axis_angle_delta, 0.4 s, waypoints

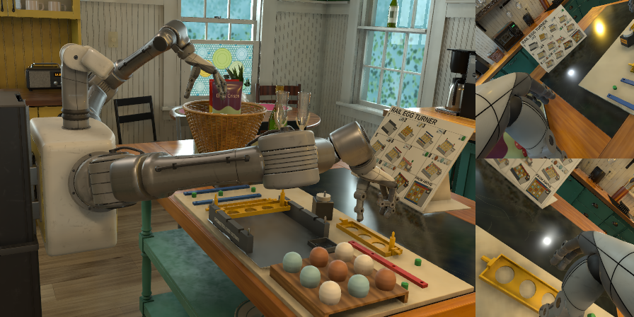R 734 -316 89, 0 0 -100, 100 0 0, 68, tips 12 9 134, 26 93 135, 7 93 136, -11 44 71. L 543 360 296, 0 0 -100, -94 34 0, 104, tips 9 10 133, 25 -112 135, 6 -113 135, -11 -113 131. Base. Camera -146 -1255 561, 44 86 -27, 89 -44 4

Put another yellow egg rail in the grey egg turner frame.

right position: 0.1 -0.1 -6.0; rotation: -0.50 0.87 -0.03 0.6; gripper: 6.8; thumb: 0.0 0.0 0.0; index: 0.0 0.0 0.0; middle: 0.0 0.0 0.0; ring: 0.0 0.0 0.0
left position: 0.0 0.0 0.0
base: 0.0 0.0 0.0
